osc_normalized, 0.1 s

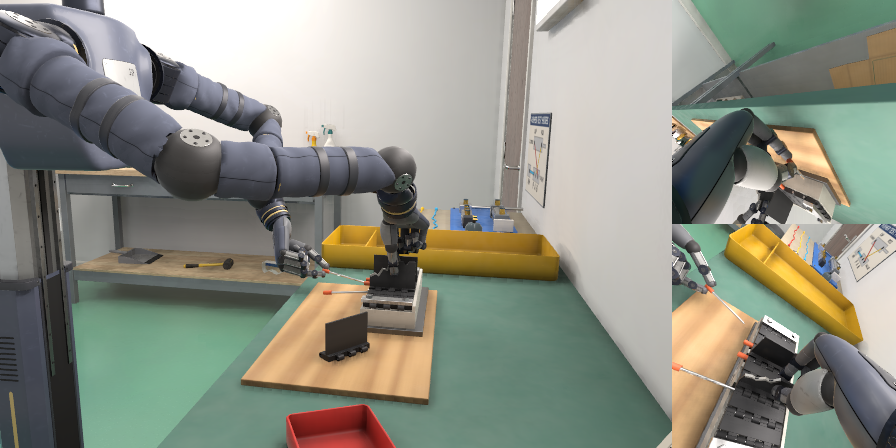R 627 -18 99, 1 4 -100, 21 98 4, 0, tips 15 39 124, 16 53 125, 6 44 66, -9 40 58, -21 40 53. L 468 132 48, 93 -10 -35, 33 63 70, 0, tips 15 -37 125, 16 -56 126, 6 -44 66, -10 -42 59, -21 -40 55. Base. Camera 630 -1007 373, -11 97 -19, 99 12 1

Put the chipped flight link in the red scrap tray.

[0.001, -0.006, 0.056, 0.000, 0.000, 0.000, 1.00, 0.000, 0.000, 0.000, 0.000, 0.000, 0.000, 0.000, 0.004, -0.009, 0.000, 0.000, 0.000, 0.000, 0.000, 0.000, 0.000, 0.000, 0.000, 0.000, 0.000, 0.000, 1.00, 0.000, 0.000, 0.000, 0.000, 0.000, 0.000, 0.000, 0.000, 0.000, 0.000, 0.000, 0.000, 0.000, 0.000, 0.000, 0.000, 0.000, 0.000]
